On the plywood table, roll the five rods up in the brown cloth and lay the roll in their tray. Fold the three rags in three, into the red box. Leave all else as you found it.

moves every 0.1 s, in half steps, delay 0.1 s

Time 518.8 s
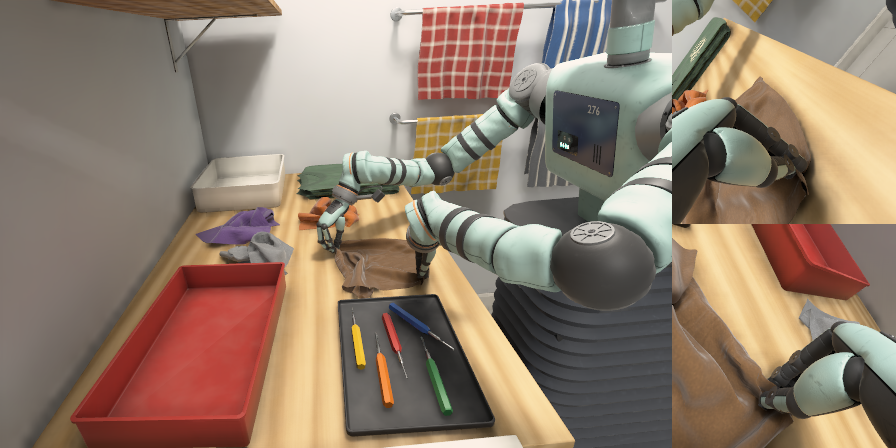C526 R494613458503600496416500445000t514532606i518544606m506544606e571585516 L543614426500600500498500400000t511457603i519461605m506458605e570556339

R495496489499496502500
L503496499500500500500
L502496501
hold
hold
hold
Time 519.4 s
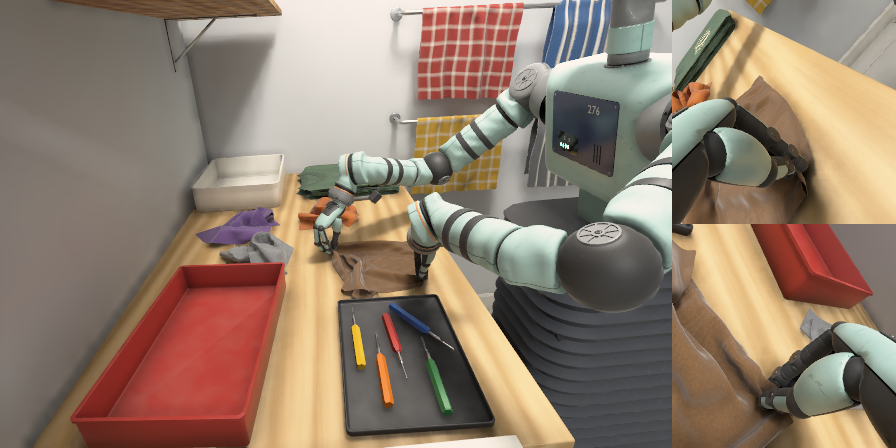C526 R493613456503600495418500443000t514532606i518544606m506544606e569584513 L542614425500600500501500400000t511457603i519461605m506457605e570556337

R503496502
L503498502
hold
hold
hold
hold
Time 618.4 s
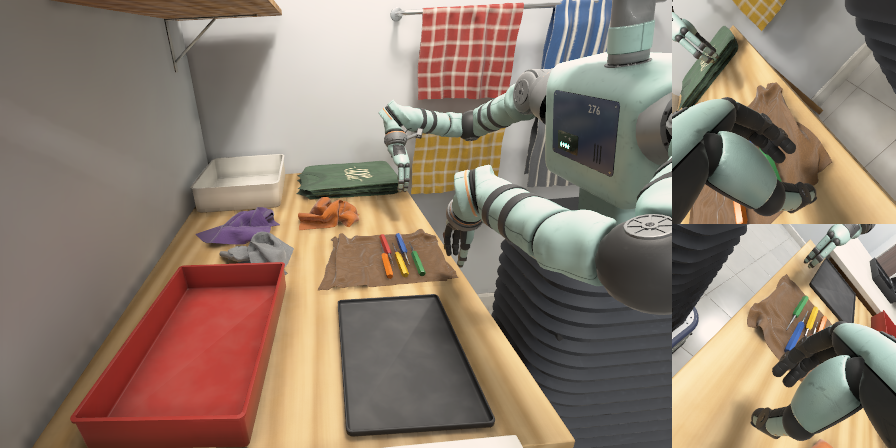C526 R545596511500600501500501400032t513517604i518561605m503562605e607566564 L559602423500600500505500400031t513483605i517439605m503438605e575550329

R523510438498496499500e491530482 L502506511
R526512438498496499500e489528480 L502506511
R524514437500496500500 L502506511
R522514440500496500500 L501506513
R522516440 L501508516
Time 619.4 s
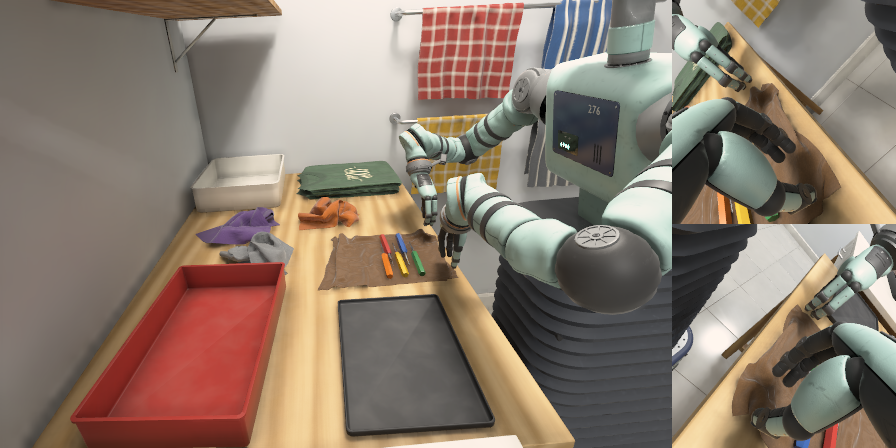C526 R556606478501600501505501400032t513517604i518561605m503562605e601581551 L559609433500600499505499400032t513483605i517439605m503438605e571557338

R507504486
L503498502
hold
hold
hold
R506498499 L506498499 B502500500
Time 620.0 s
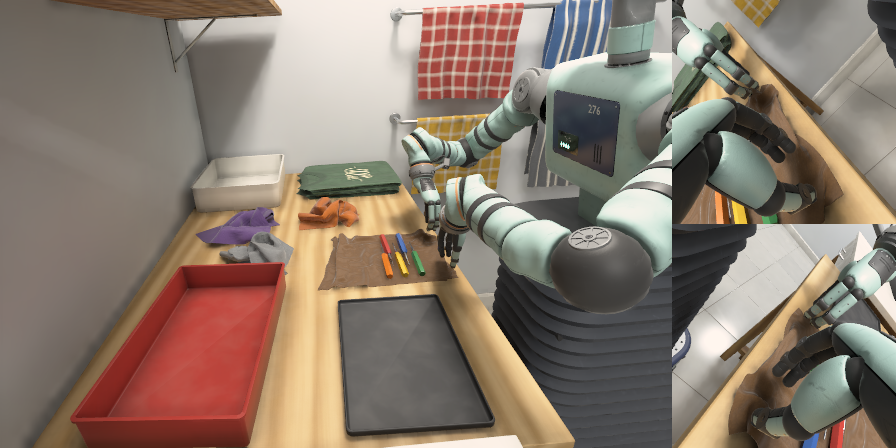C526 R557608475500600500505500400032t513517604i518561605m503562605e600583549 L559609434500600499505499400032t513483605i517439605m503438605e570558339

R513498499 L513498499 B505500500
R519498501 L519498501 B508500500
R522498500 L522498500 B511500500
R524498500 L524498500 B512500500
R524498500e520506502 L524498500 B512500500
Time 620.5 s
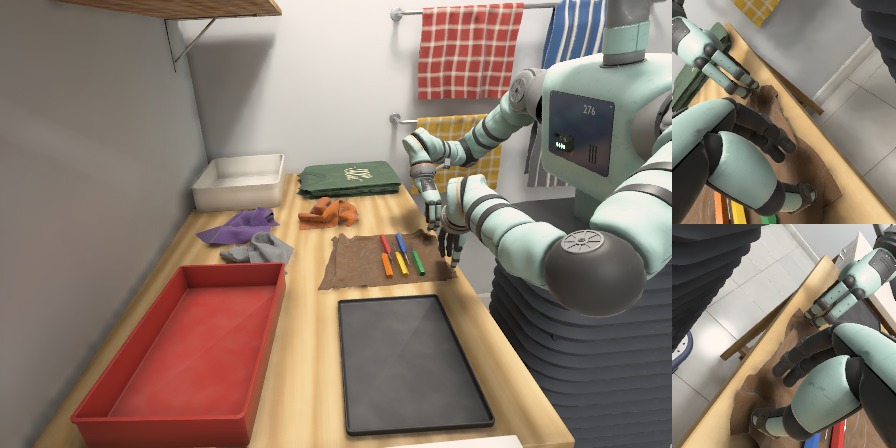C526 R557608475500600500505500400032t513517604i518561605m503562605e600583550 L559609434500600499505499400032t513483605i517439605m503438605e567559339

R523496502 L524496500 B511500500
R519496501 L520496499 B509500500
R513496499 L514498500 B505500500
hold
hold
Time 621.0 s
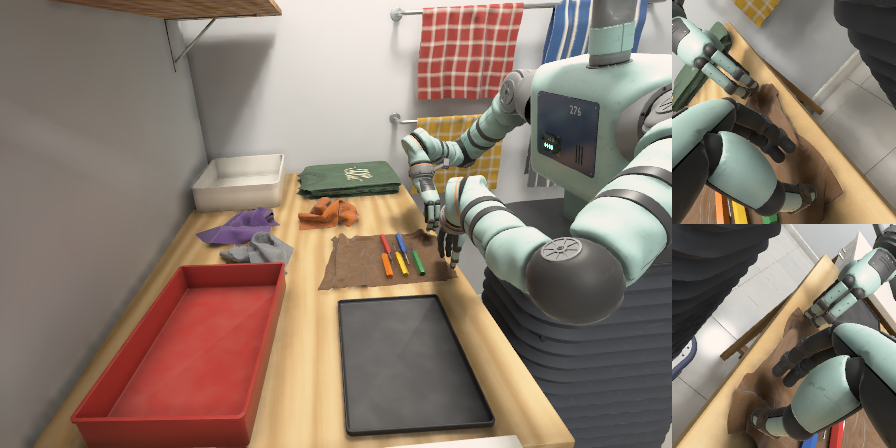C526 R557608475500600500505500400032t513517604i518561605m503562605e599584550 L558609434500600499505499400032t513483605i517439605m503438605e563560338

hold
hold
hold
R501504498 L500502500
R501510498 L502508501
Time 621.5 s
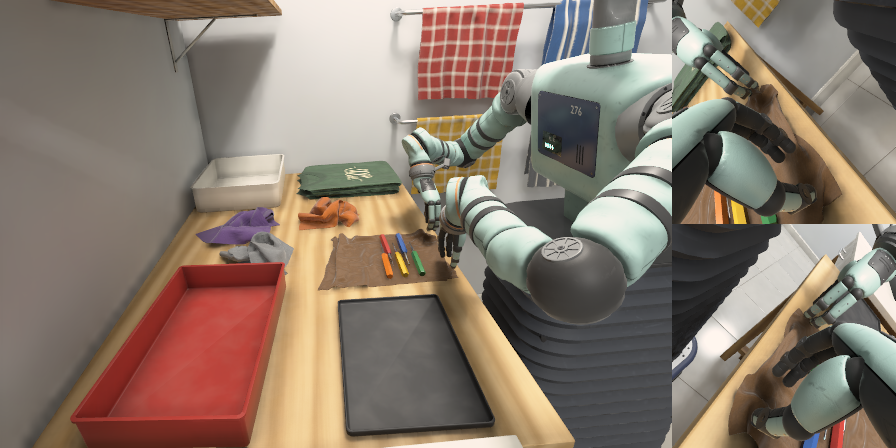C526 R557608475500600500505500400032t513517604i518561605m503562605e598584550 L559609434500600499505499400032t513483605i517439605m503438605e563560338

R501514498 L503512502
R501518498 L502514504
R501520498 L501516503
R501520498 L501516503
R501516498 L501512503
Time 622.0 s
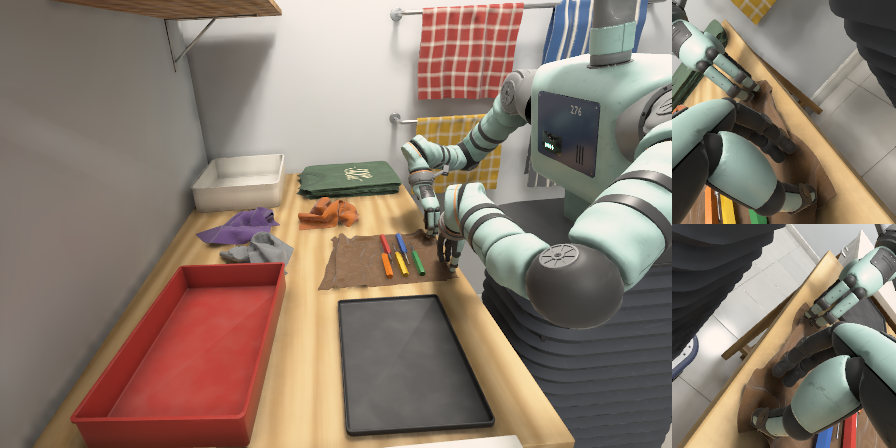C526 R557613475501600500505500400032t513517604i518561605m503562605e601586549 L559613435500600499505499400032t513483605i517439605m503438605e564563339

R501510498499500502500 L502508501
hold
R501498498
hold
L500498500
hold
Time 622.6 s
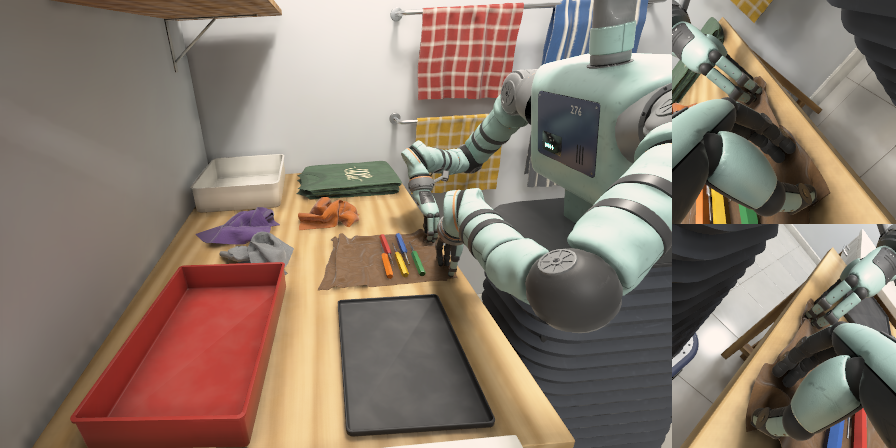C526 R557616474500600500505500400032t513517604i518561605m503562605e603588547 L558616435500600499505499400032t513483605i517439605m503438605e564565340

L503498499
R503500499 L503500499
R503502499 L501502498
R501502498 L501504498501500498500
L501502498i501499500
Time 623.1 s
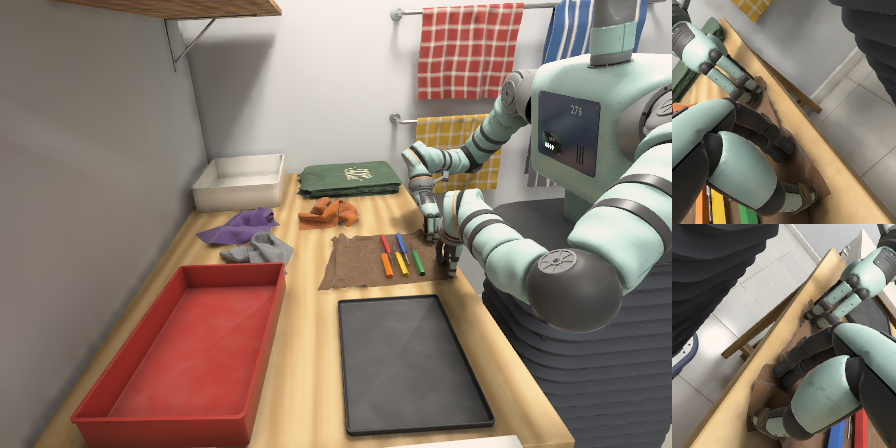C526 R557616474500600500505500400032t512517604i518561605m503562605e603588547 L558616435500600500505500400032t513483605i517439605m503438605e564565340

hold
hold
Rt500505500i500496500m500495500 L502502501t500495500i500505500m500505500
R502500497 L502502504
R501500496i500495500m500495500 L502502504i500505500m500505500
R502500494t500505500i500495500m500495500 L502500504t500495500i500505500m500505500
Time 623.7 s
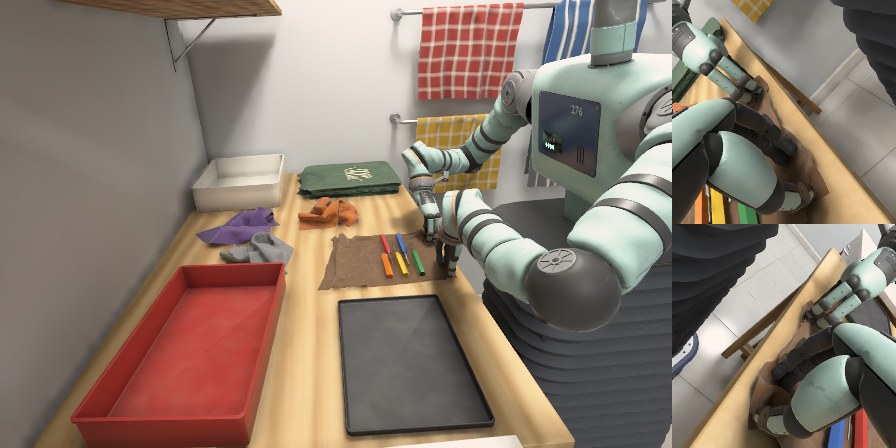C526 R557616474500600500505500400026t512519605i518558605m503557605e602588547 L558616436500600500505500400026t512481605i518442605m503442605e564565340

R502500494i500495500m500495500 L501500506t501495500i500505500m500505500
R502502494t500505500i500495500m500495500 L501502506t501495500i500505500m500505500
R502500494t500505500i500495500m500495500 L502502504t500495500i500505500m500505500
R502500494t500505500i500495500m500495500 L502502504t500495500i500506500m500505500
R502502494t500505500i500494500m500495500 L501502506t500494500i500506500m500505500
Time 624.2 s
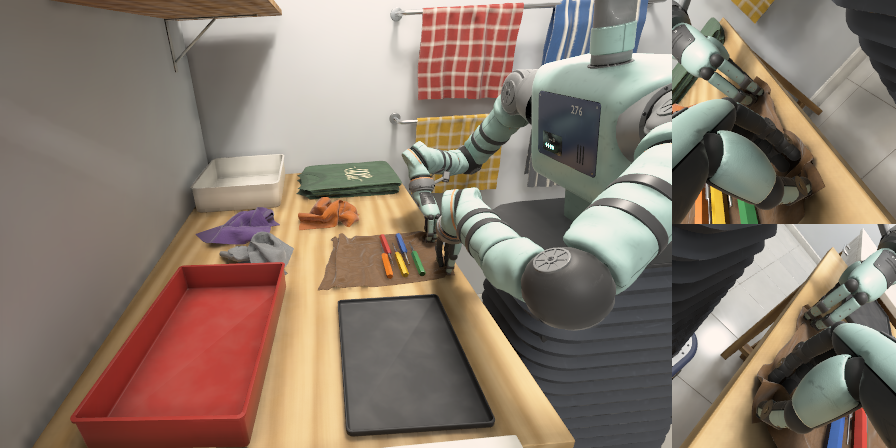C526 R557616473500600500505500400014t512525605i518552606m503550605e602588547 L558616437501600500505500400014t512476605i518449606m503450605e564565341

R502502494t500505500i500494500m500495500 L501502506t501494500i500506500m500505500
R502502494t500506500i500494500m500495500 L502502504t501494500i500507500m500505500
R502502494t501506500i500493499m500495500 L502502504t501494500i500507499m500505500
Rt501506500i500493499m500495500 L501502503t501493500i500507498m500505500
R503500499t500506500i500494499m500495500 Lt501492499i499506498m500505500
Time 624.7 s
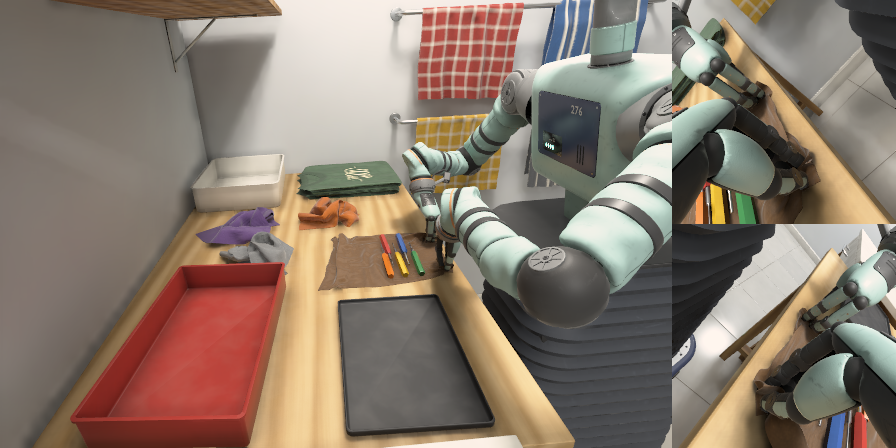C526 R557616471500600500505500400000t512531605i518543606m503543605e601589546 L558616438501600500505500400000t512470605i518457606m503457606e563565343

Ri500498499m500499499 Lt501491497i499505498m500502499
R501502498t502515495i499491496m501495497 L502502501t502480493i498512495m501506497
Rt503524489i498485493m501491495 L502500501t504471487i497519491m501509495
Rt504530484i497480490m501489494 Lt504469485i497521490m501510494
Rt504530485
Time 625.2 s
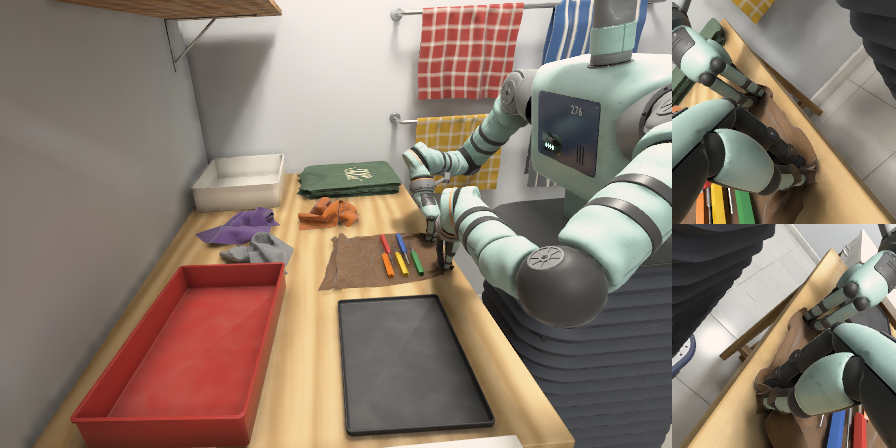C526 R557616471500600500505500400000t512533605i518542605m503541605e601589546 L558616439501600500505500400000t512468605i518459605m504459606e563565343

Lt504469485
hold
L501500498
hold
R502500501501500498500 L501498498
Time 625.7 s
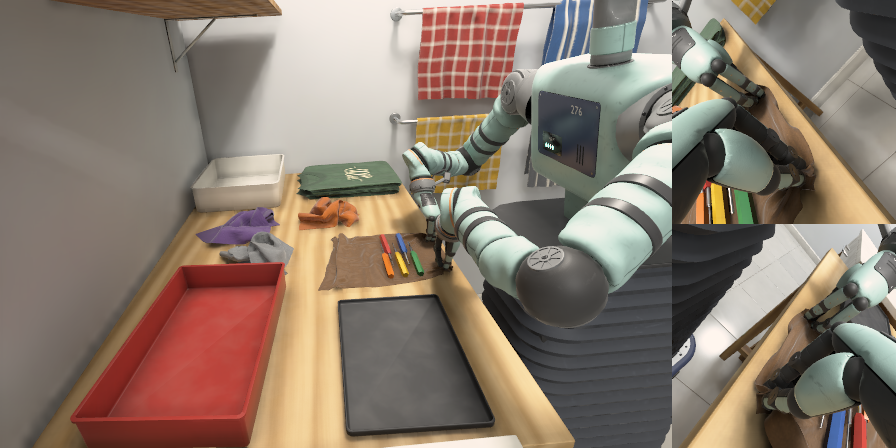C526 R557616471500600500505500400000t512533605i518541605m504540605e601589546 L558616439501600500505500400000t511467605i518460605m502459605e563565343

R500496500 L500496500
R498490499501500496500 L497492501501500498500
R497486501502500494500 L496486499501498496500
R496486499500500493500 L496484499502498494500
R493484500498500492500 L494486498504500491500
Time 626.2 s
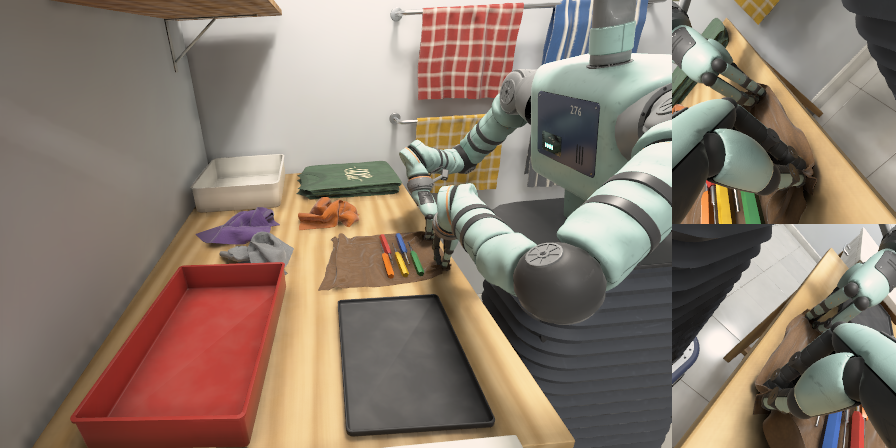C526 R556614471504600501505501400000t512533605i518541605m504540605e598588546 L557614439503600500506500400000t511467605i518460605m502459605e562564343

R491484499497500491500 L492486497505500489500
R491486499497500491500 L491486496504500491500
R490486500498500489500 L490486498506500492500
R488486499500502490500 L491486499504500491500
R490488498498502492500 L491488499504500491500
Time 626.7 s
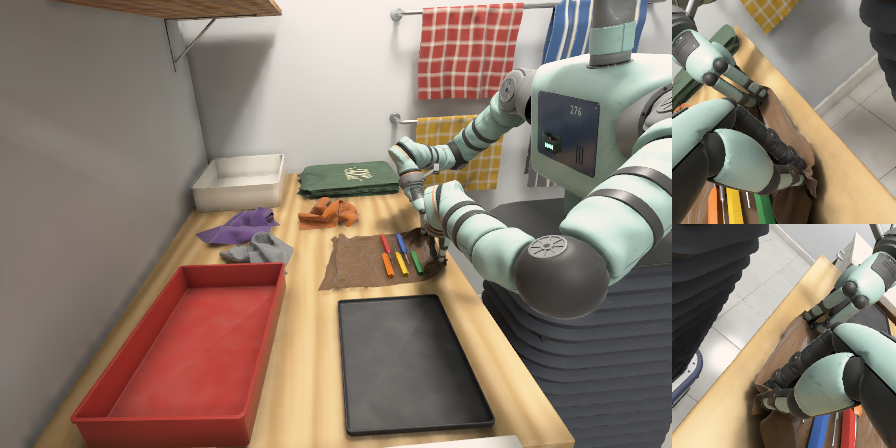C526 R553611471513599499505498400000t512533605i518541605m504540605e591584547 L555611438512599505506504400000t511467605i518460605m502459605e561561342

R490490498498500492500 L488488499503500492500
R488488499501500491500 L487488498501500491500
R488488499501500491500 L490488498501500491500
R488490499500500493500 L490490498503498492500
R488490499500500493500 L488490499503498492500
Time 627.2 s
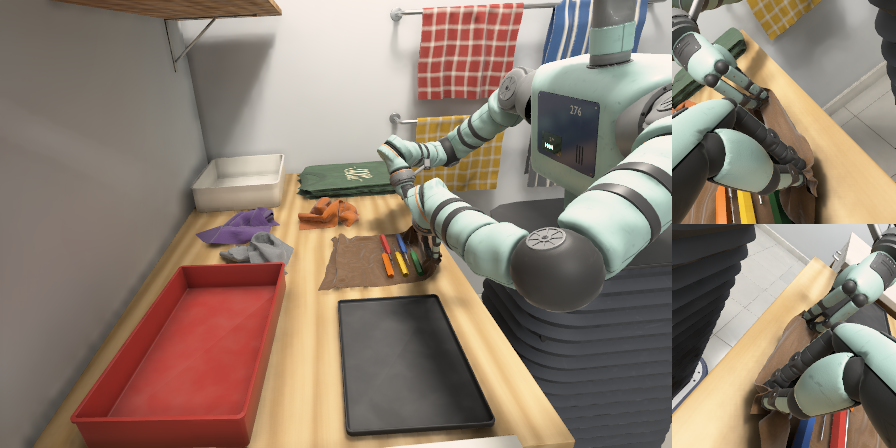C526 R550608471522598499504498400000t512533605i518541605m504540605e585581546 L551608438521598507506506400000t510467605i518461605m502459605e560559342

R488488499500500490500 L488490499501500491500
R490488498500500490500 L490490498501500491500
R488490499500500493500 L487490498501500491500
R487492498500500493500 L487490498503500492500
R487492498501500491500 L488492499501500491500
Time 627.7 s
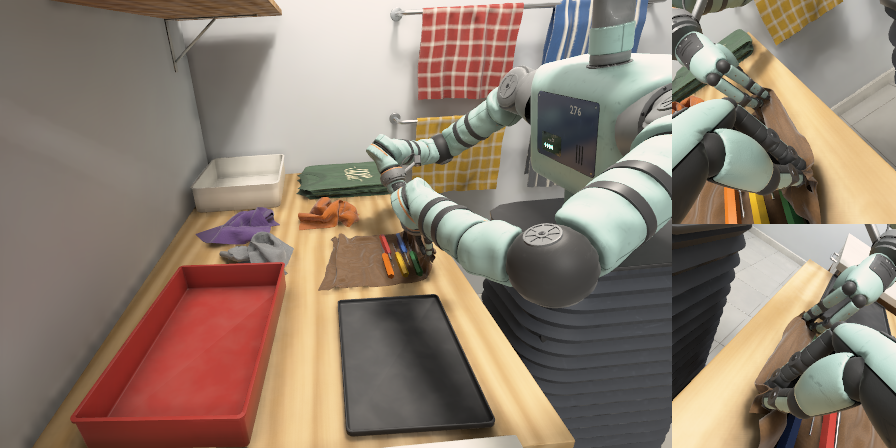C526 R546606471530595498504497400000t512533605i518541605m504540605e580579545 L547606438529595509507507401000t510467605i518461605m502459605e559558343

R487494498503500492500 L487494498500500490500
R487494498503500492500 L487494498501500491500
R487494498502500490500 L487496498500500493500
R485494497502500490500 L486496500498500492500
R485496497503500492500 L486494500500502490500
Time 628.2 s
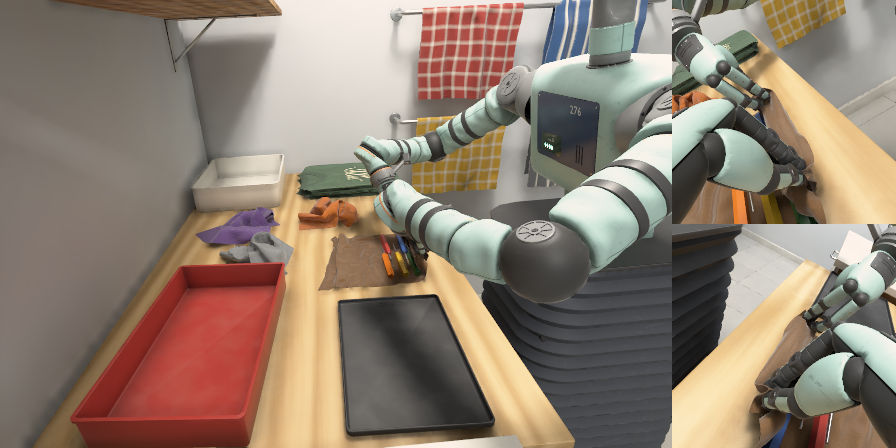C526 R542605470539592501504499400000t512533605i518541605m504541605e574576543 L543605438537592509508507401000t510467605i518461605m502459605e558558345

R488496499502500494500 L488494499501500491500
R493496500501500496500e489502488 L492496497501500496500
L497498498
R501496498501500498500 L501498498500500500500
R501496498 L503496499
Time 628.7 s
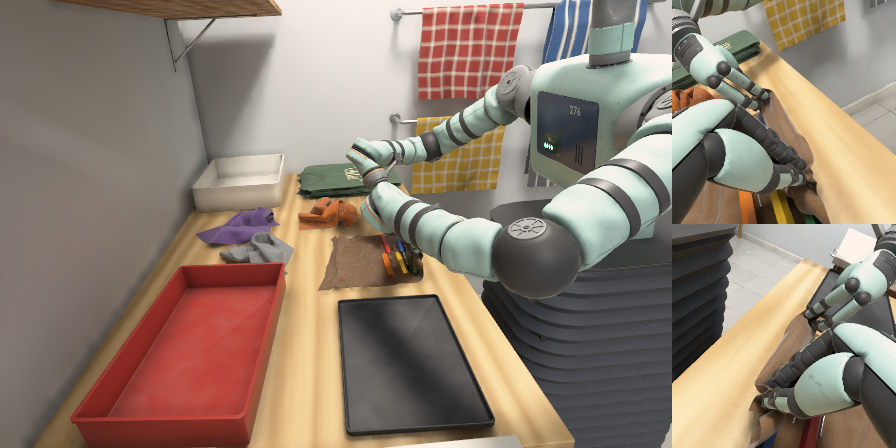C526 R539605470544590502504500400000t512533605i518541605m504541605e571575541 L541604438543590509507506400000t510467605i518461605m501459605e557558347

hold
hold
hold
hold
hold
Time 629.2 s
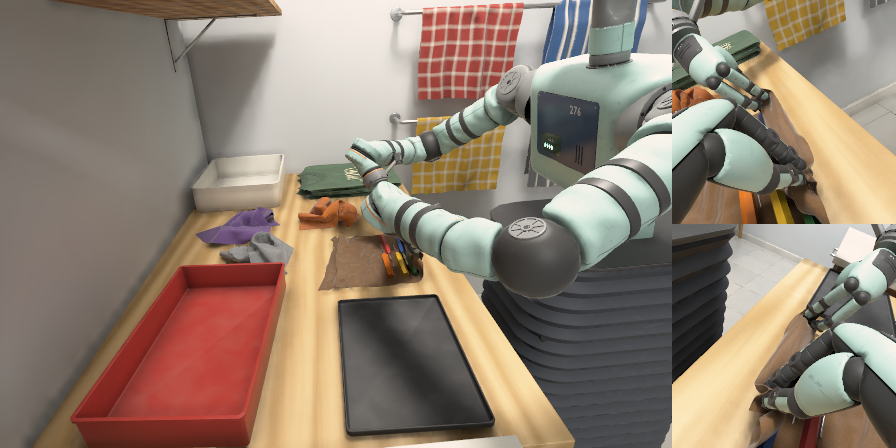C526 R539604470544590502504500400000t512533605i518541605m504541605e570575541 L541604438543590509507506400000t510467605i518461605m501459605e557558347

hold
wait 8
R498498499 L498498499501500498500
R496498499499500497500 L496500499501500496500
R491498499502500494500 L493500500499500494500
R490500498502498494500 L491500499499502494500
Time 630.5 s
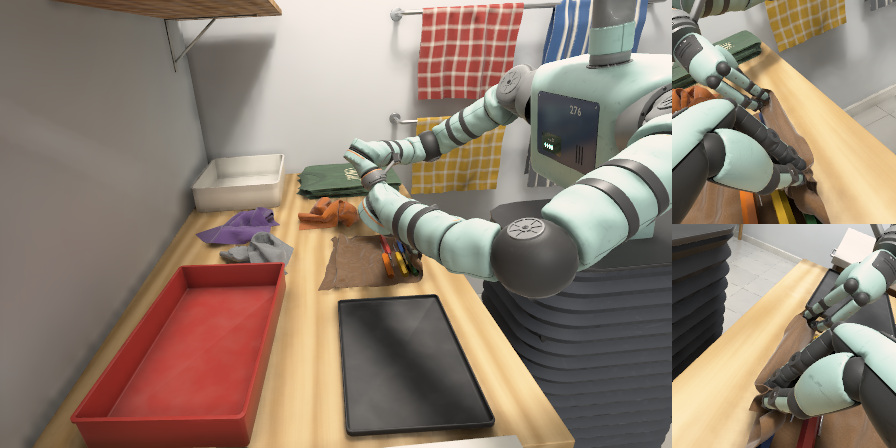C526 R538604470546589502504500400000t512533605i518541605m504541605e570575540 L540604438545589509508506400000t510467605i518461605m501459605e557559348

R490500498502498494500 L490500498500502493500
R490498498503500495500 L488498499500500493500
R491500499503500495500 L488498499499500494500
R490500500502500494500 L490500498499500494500
R488498499502500494500 L491500499500502493500
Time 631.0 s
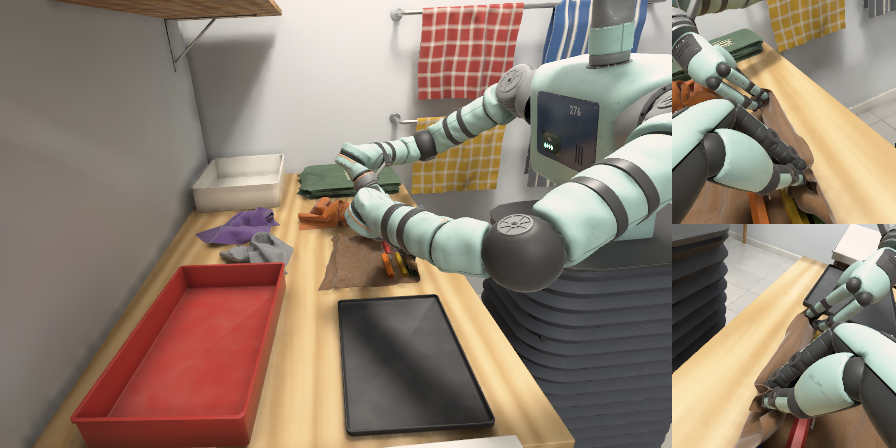C526 R535605470551586504505502400000t512533605i518541605m504541605e565573537 L536605438551586508507505400000t510466605i518461605m501459605e555559352

R490498498502500494500 L490500500500502493500
R490500498502500494500 L488500499499500494500
R490500498502498494500 L490500498499500494500
R490500498503498495500 L491500499500500493500
R490500498503500495500 L488500499500500493500
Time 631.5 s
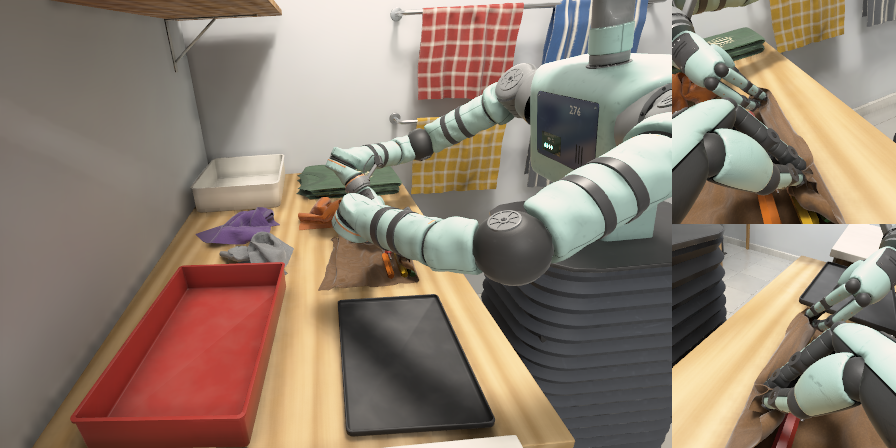C526 R531606470556582506506503400000t512533605i518541605m504541605e562571534 L533606437557582507506504400000t510466605i518461605m501459605e554559356

R490500498502500494500 L488500499501500496500
R490500500501500496500 L491502499501500496500
R491500499501500496500 L491502499501500496500
R490502498501500496500 L491500499501500496500
R490502498501500496500 L490502498501500496500e498510523
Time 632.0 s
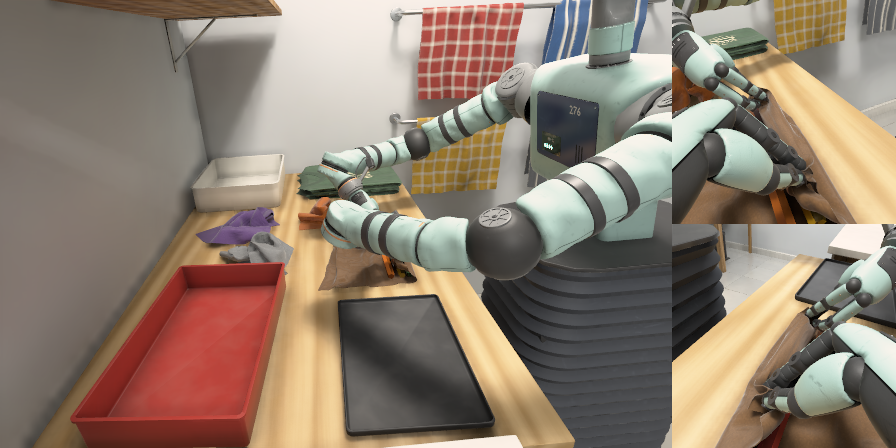C526 R528607469561579507506504400000t512533605i518541605m504541606e558570530 L530607437561579508507505400000t510466605i518461605m501459605e553560360

R491500499501500496500 L490502498501500496500e500514524
R491502499501500496500 L491502499501500496500e500512524
R491502499501500496500 L491502499501500496500e499510526
R491502499501500496500 L491504499501500496500e499508526
R491502499501500496500 L491504499501500496500e498508528
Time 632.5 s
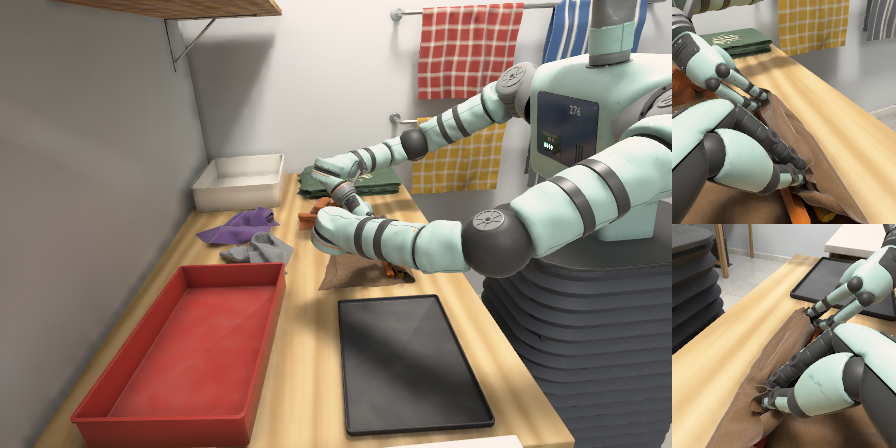C526 R525608469565576508507504400000t512533605i518541605m504541606e555569526 L526608437565575508507505400000t510466605i518461605m501459605e553563365

R491502499502500497500 L492502497501500496500e498506528
R491502499502500497500 L494502498499500497500e498506528
R491502499 L491502499499500497500e499504529
R491504499499500497500 L493502500e498502530
R493502500 L496502499501500498500e499502526
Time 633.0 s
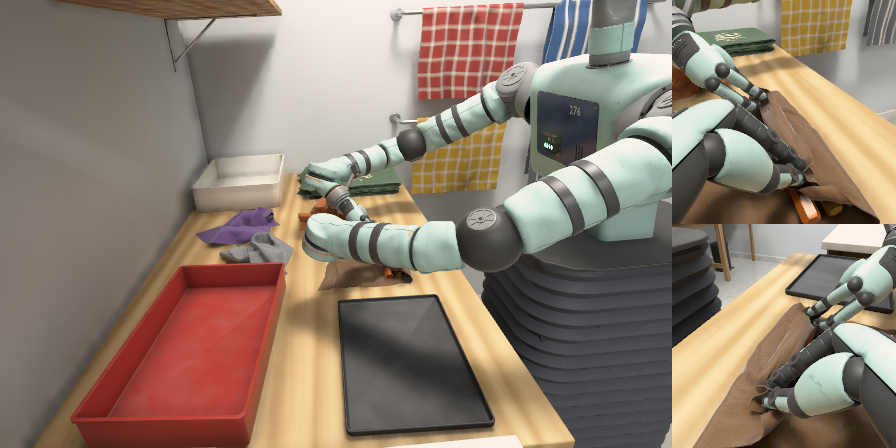C526 R522610469568573508507505400000t512533605i518541605m504541606e553568522 L523610437568573508507505400000t510466605i518461605m501459605e553565372

R497500498 L498502499e500502522
Le500502514
hold
R503496499501500498500
L502496497498500499500
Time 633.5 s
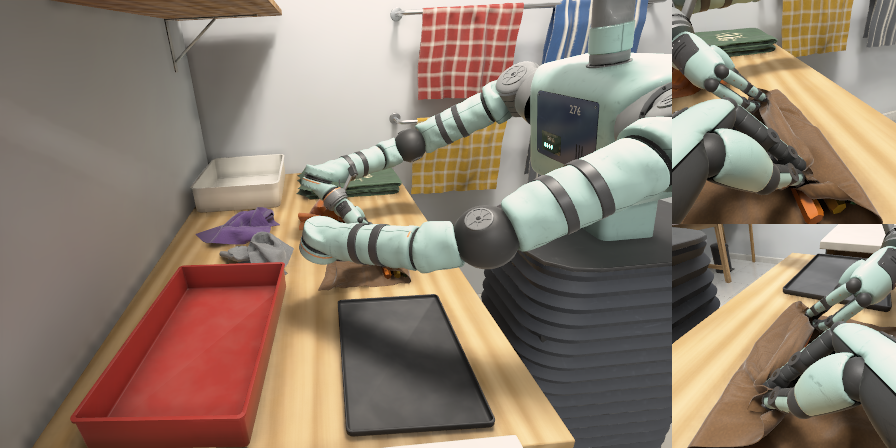C526 R521610469568572508507504400000t512533605i518541605m504541606e552568520 L522610437569572509507505400000t510466605i518461605m501459605e553565375

hold
L503496499
hold
R503494499 L504494498
R504490501501500498500 L504490498501500498500
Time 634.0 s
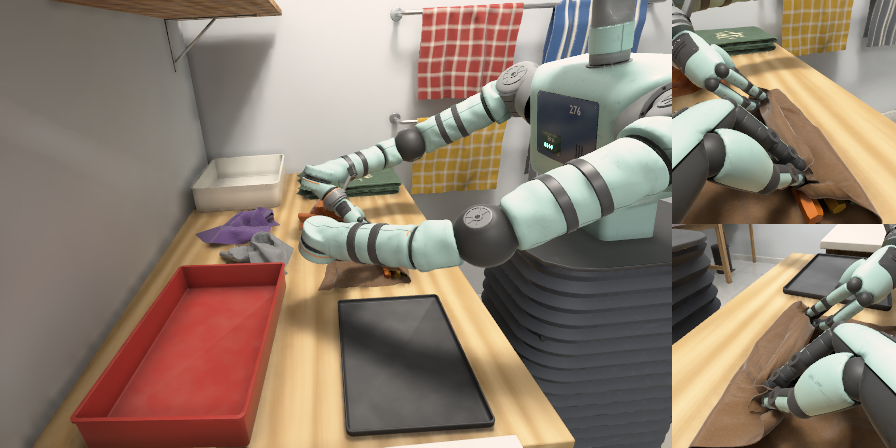C526 R521610469569572508507505400000t512533605i518541605m504541606e552568520 L522610437569572508507505400000t510466605i518461605m501459605e553565375

R504486501501500496500 L506486499e501504506
R503484499 L506484499501500496500e501506506
R504484498501502496500 L507484497501500496500e501504506
R506484499501502496500 L506484499501500496500e501502506
R506482499501500496500 L506482499501500496500e500500507
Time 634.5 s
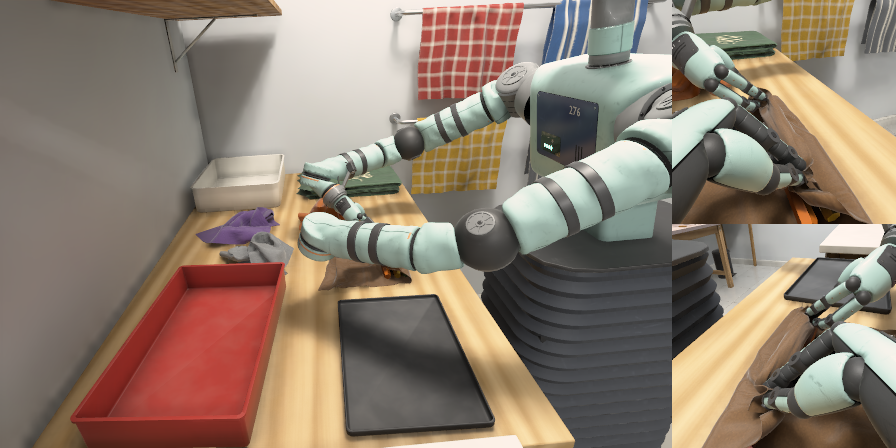C526 R521607469572569508507505400000t512533605i518541605m504541606e551567520 L523607437571570509507505400000t510466605i518461605m501459605e554566375

R506484499501500496500 L506484499501500496500e500500507
R504488501501500496500 L505486496e502500508
R503490499 L504490498501500498500e502502508
L504494498501500498500e500500507
hold
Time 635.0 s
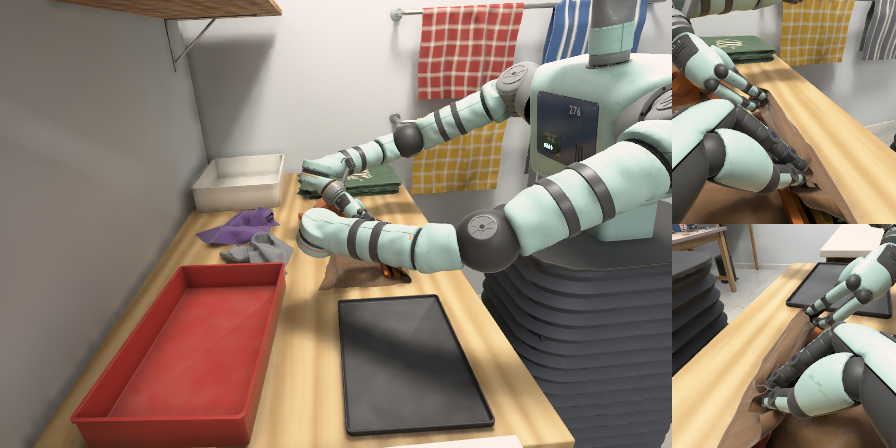C526 R522604469574567509507505400000t512533605i518541605m504541606e550565521 L523604437573567509507505400000t510466605i518461605m501459605e554567375

hold
hold
hold
R503496502t504527487i498483492m501491495 L504496498t506473487i497516492m503509495
Rt503514493i499495497m500500498 L502496497t504486494i499504497m502501498
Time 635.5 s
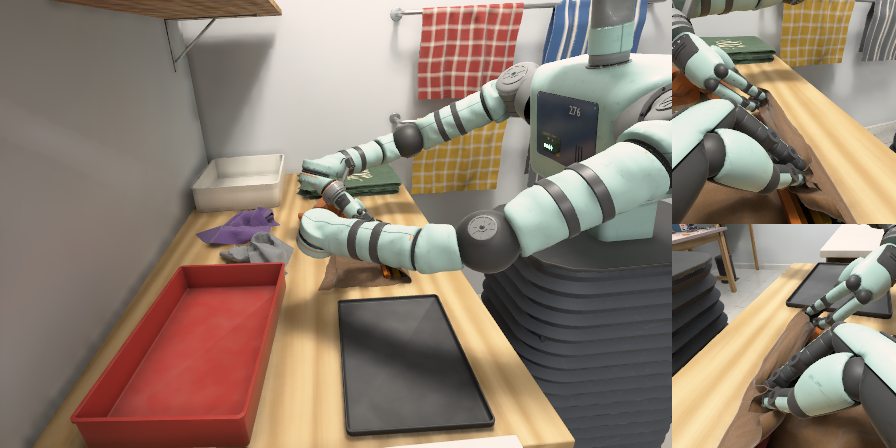C526 R522604469574567509507505400000t512533605i518541605m503541606e550565521 L523604437574567509507505400000t510466605i518461605m501459605e554567375

R502496504t502495498i500511500m501510499 L503496495t503506499i500488501m501488500
Rt502485499i500518500m501519500 L503494495t502516500i500480501m501483500
R502496501t502482500i500518500m501515500 L502494494t503518500i499482500m501486499
R501496503t500487501i500513500m500512501 L502496494t501513500i500487500m501490500
R502496504t500495500i500505500m500505500 L502496494t500505500i500495500
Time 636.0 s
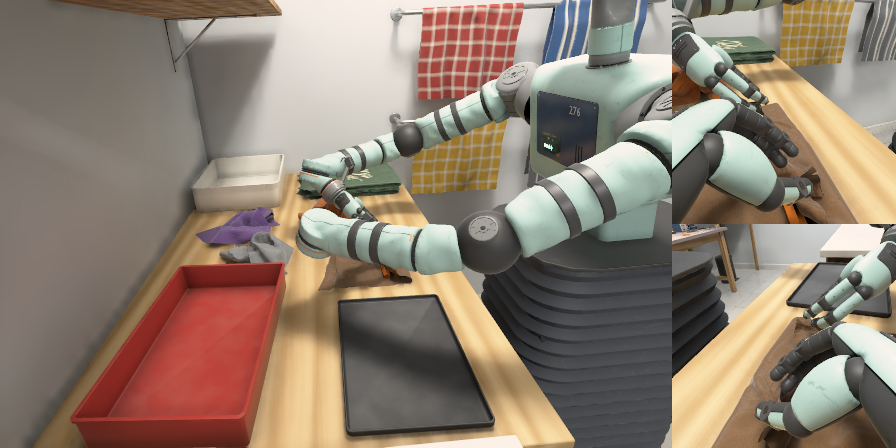C526 R521604470574567508507505400025t513520604i518558605m503557605e550565521 L523604436574567509507505400025t513480604i518442605m503442605e554567374

R503494502t500499500i500501500 Lt500501500
hold
L504496498
R503498499
hold
hold
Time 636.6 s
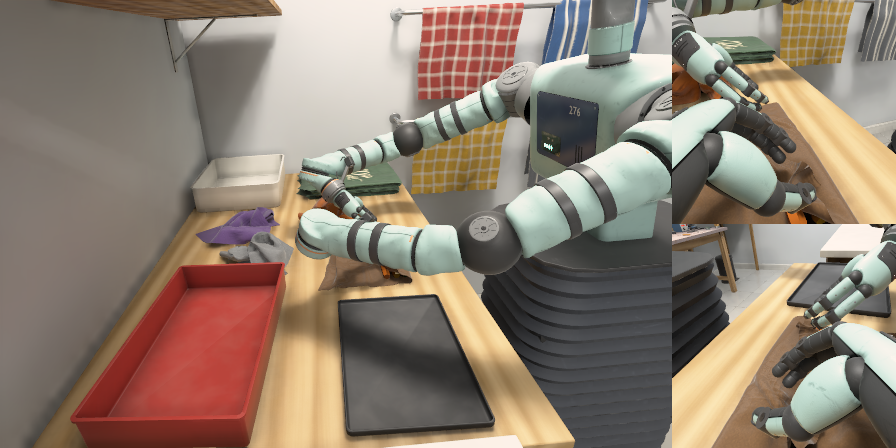C526 R521604471574567508507505400031t513517604i518561605m503561605e550564522 L523604435574567509507505400031t513482604i518439605m504439605e554567374

R497488501500500507500 L498490496498500506500
R489480502500500514500 L490480493498500513500
R482474505499500519500 L482474490498500520500
R477470506497498522500 L478470490498500523500
R474472506497498525500 L476472488497500525500
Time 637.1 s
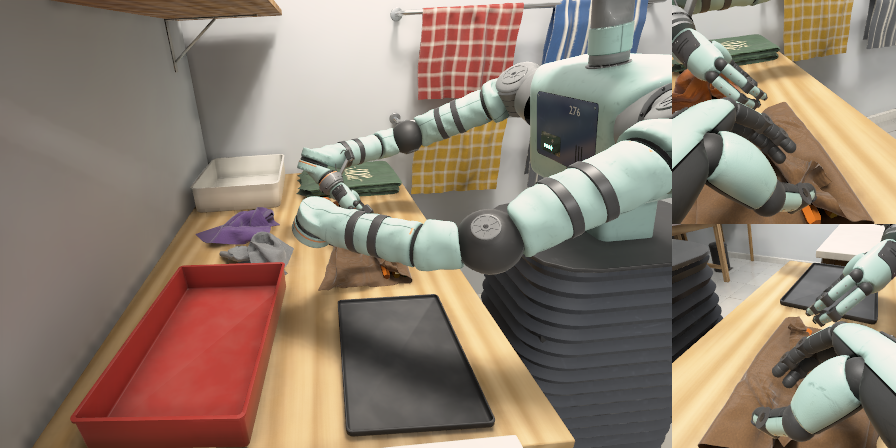C526 R517600472566575508507505400031t513517604i518561605m503561605e550563524 L519600434565575508507505400031t513482604i518439605m504439605e553565371

R474478506496500527500 L478478490497500525500
R479482505496500527500 L480482491496500527500
R484486506498500528500 L483486493495500528500
R484488506497500529500 L484488491497500529500
R482488505495500528500 L484488491498500528500
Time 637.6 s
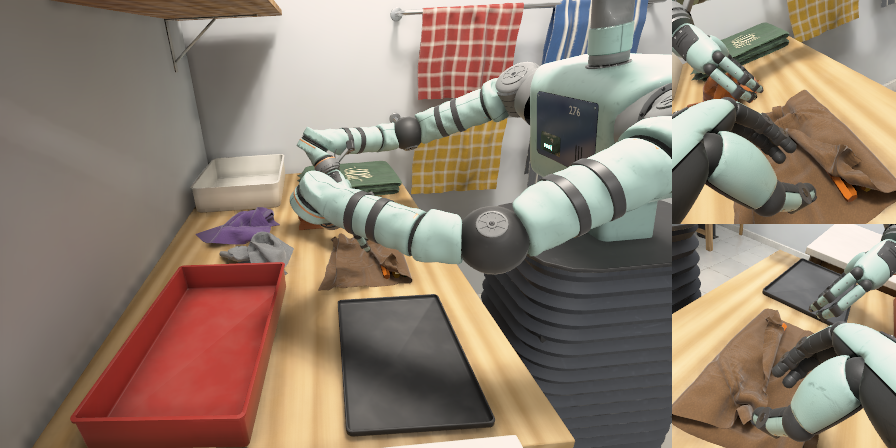C526 R510596474544590506506504400031t513517604i518561605m503561605e551561527 L512596431544590505506503400031t513482604i518439605m504439605e553562367

R481490504495500528500 L482490490498500528500
R481492504497500529500 L481490492498500528500
R482492505498500528500 L481490492497500529500
R484490506496500527500 L484492491496500527500
R487492505497500522500 L488494492498500520500
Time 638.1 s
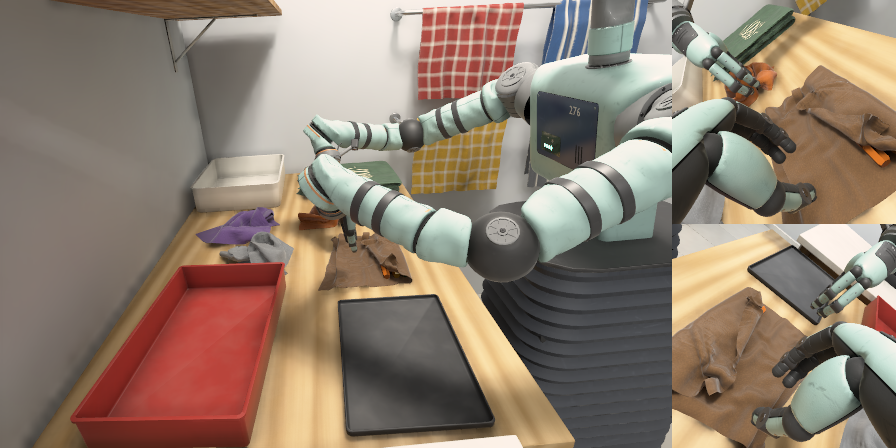C526 R503595475518598502506501400031t513517604i518561605m503561605e554563530 L505594429518598502505501400031t513482604i518439605m504439605e553562362

R491494503500500514500 L492494494499500516500
R497496501500500507500
hold
hold
R499504497496500502500i500501500m500501500e501512488 L496502499499504502500t500501500m500499500
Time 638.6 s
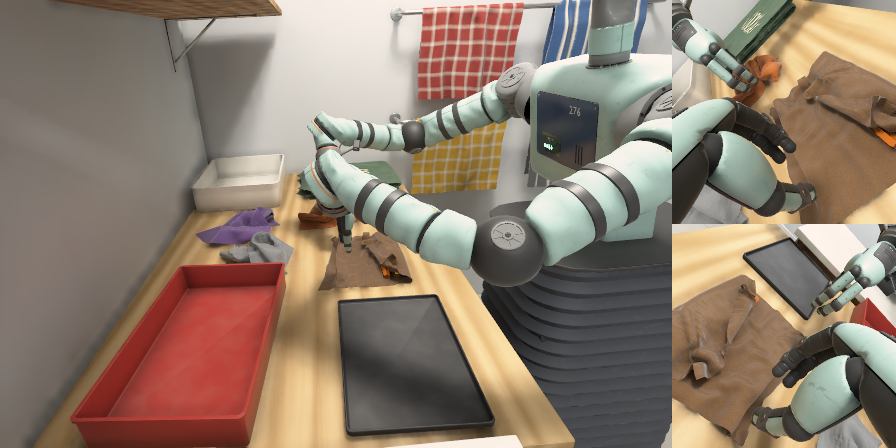C526 R501594476509600501505501400031t513517604i518561605m503561605e556565532 L503594428509600501505500400031t513482604i518439605m504439605e554563360

R495512497492502502500e504520483 L488506499501508503500
R492518494488502504500 L483510500502512504500
R490524493484500506500 L478516500501516506500
R488524492484500506500 L477518498498516506500
R488524492485502504500 L475516497500516507500
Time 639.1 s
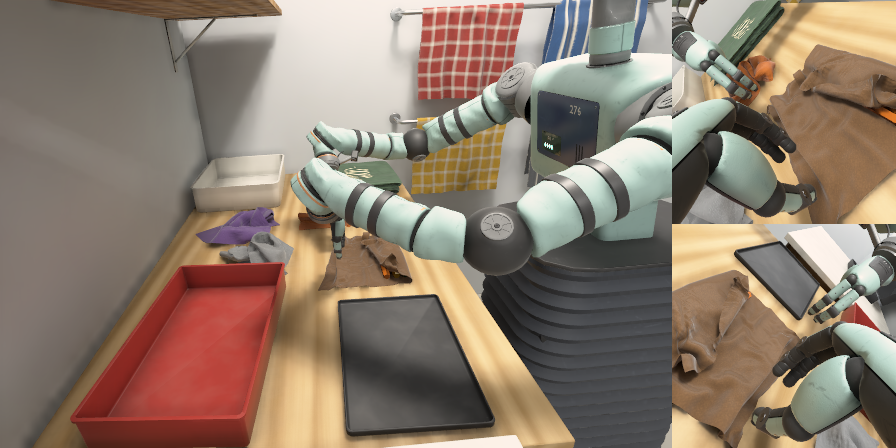C526 R498599474506599490505490401032t513517604i518562605m503562605e558570529 L498598428506600501494501400032t513483604i518439605m504438605e553562365

R490524493484502506500 L477514498500516507500
R490526493484502506500 L478516500500516507500
R493528495489500505500 L484520499499512504500
R496530495492500504500 L490522498499508504500
R499530497 L497524498
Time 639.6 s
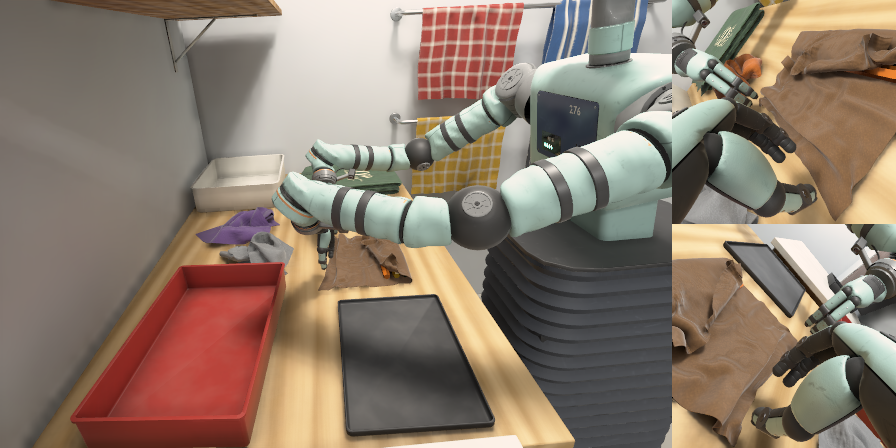C526 R495609472501597476505476403032t513517604i518562605m503562605e560577524 L491605428501600500480500402032t513483604i518439605m504438605e550558377

R503528499 L501522498
R504520498 L504518498
R504514498 L506512499
hold
R503498499 L504498498
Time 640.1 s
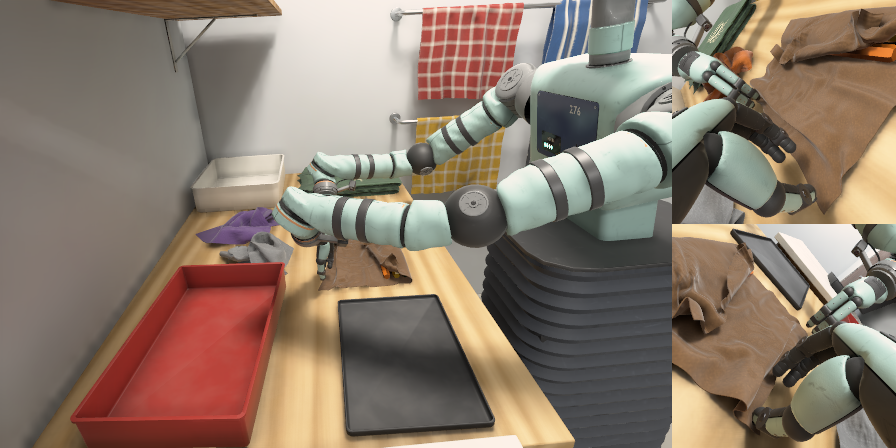C526 R495615472501597476505476403032t513517604i518562605m503562605e561579522 L491610428500600500479500402032t513483604i518439605m504438605e550559379

hold
hold
Rt499499501
hold
hold
L506496499
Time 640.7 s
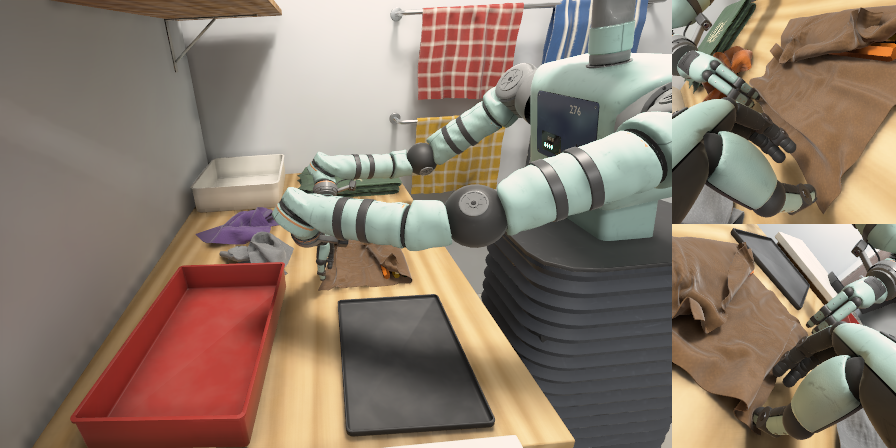C526 R495614472501597476505476403032t513518605i518562605m503562605e561579523 L491610428500600500479500402032t513483604i518439605m504438605e550559379

hold
Rt500498500
hold
hold
R498498499
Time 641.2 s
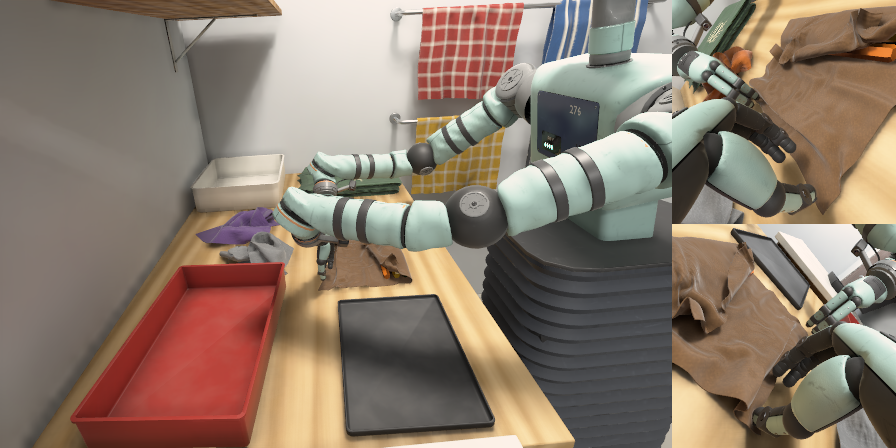C526 R495614472501597476505476403032t513518605i518562605m503562605e561579523 L491610428500600500479500402032t513483604i518439605m504438605e550559379

R496498499
R494498498t499498500
R491498499
R491498499t499498500
R491498499
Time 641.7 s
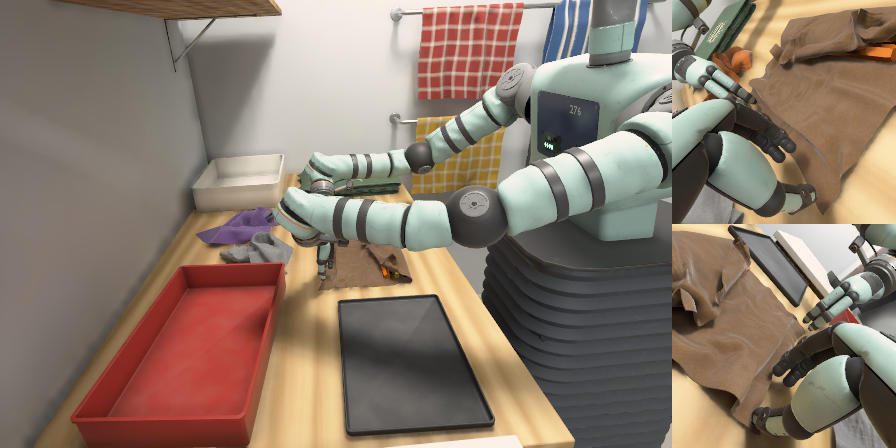C526 R492614472501597476505476403032t513517605i518562605m503562605e559578521 L491610428500600500479500402032t513483604i518439605m504438605e550559379

R491500499
R491500499500500500500
R491500499t498498500
R490500498t498497500
R490500498
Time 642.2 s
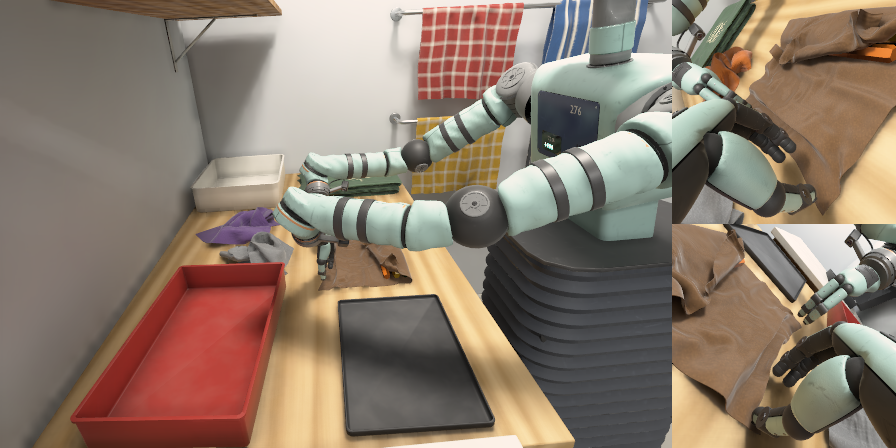C526 R489615472501597476505476403032t513518604i518562605m503562605e556575519 L491610428500600500479500402032t513483604i518439605m504438605e550559379

R491500499
R494500498
R496500499
hold
hold
